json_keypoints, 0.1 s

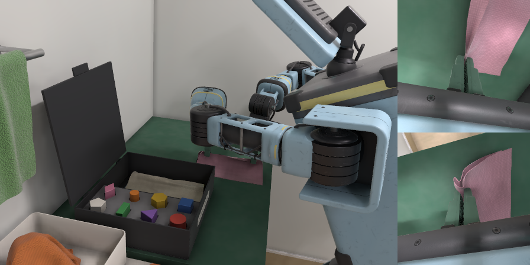R 364 -154 49, 0 1 -100, -30 95 1, 3. L 526 -101 48, 0 0 -100, -32 95 0, 2. Base. Camera -6 925 629, 45 -80 -40, -86 -51 6
{"right": {"points": [363.3, -154.6, 168.6, 367.4, -164.7, 48.5, 360.4, -142.6, 48.6]}, "left": {"points": [526.1, -101.2, 168.1, 522.2, -90.3, 48.1, 529.3, -111.6, 48.0]}, "base": [0.0, 0.0, 0.000]}

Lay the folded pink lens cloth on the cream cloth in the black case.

{"right": {"points": [362.8, -146.5, 187.6, 366.9, -157.6, 67.5, 359.3, -133.6, 67.6]}, "left": {"points": [526.4, -94.3, 188.1, 522.2, -81.7, 68.2, 529.8, -104.3, 67.9]}}
